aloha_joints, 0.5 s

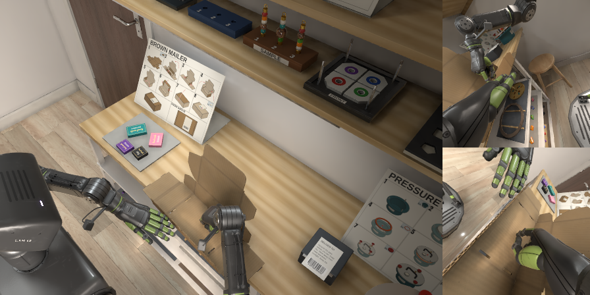R joints 42 28 -45 103 60 -83 -42, 463 -86 824, 20 -17 -96, 4 99 -16, 0, tips 33 78 95, 27 112 121, 5 41 64, -10 38 59, -22 37 54. L joints 17 55 -48 141 45 -56 6, 284 88 817, 6 -12 -99, -47 87 -13, 29, tips 56 -104 74, 27 -143 96, 5 -153 102, -18 -145 97, -37 -120 89. Torso joints 379. Base. Camera 73 -474 1876, 47 46 -75, 70 -72 0
[0.298, 0.958, -0.835, 2.458, 0.786, -0.981, 0.107, 0.30, 0.056, -0.104, 0.074, 0.027, -0.143, 0.096, 0.005, -0.153, 0.102, -0.018, -0.145, 0.097, -0.037, -0.120, 0.089, 0.740, 0.495, -0.779, 1.791, 1.052, -1.453, -0.729, 0.00, 0.033, 0.078, 0.095, 0.027, 0.112, 0.121, 0.005, 0.041, 0.064, -0.010, 0.038, 0.059, -0.022, 0.037, 0.054, 0.379, 0.000, 0.000, 0.000]

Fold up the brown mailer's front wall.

[0.670, 0.780, -0.847, 2.337, 1.019, -1.504, 0.214, 0.31, 0.056, -0.104, 0.075, 0.027, -0.143, 0.096, 0.005, -0.153, 0.102, -0.018, -0.146, 0.097, -0.042, -0.123, 0.084, 0.743, 0.484, -0.811, 1.781, 1.014, -1.469, -0.719, 0.00, 0.033, 0.078, 0.095, 0.032, 0.111, 0.121, 0.005, 0.041, 0.064, -0.010, 0.038, 0.059, -0.022, 0.037, 0.054, 0.379, 0.000, 0.000, 0.000]
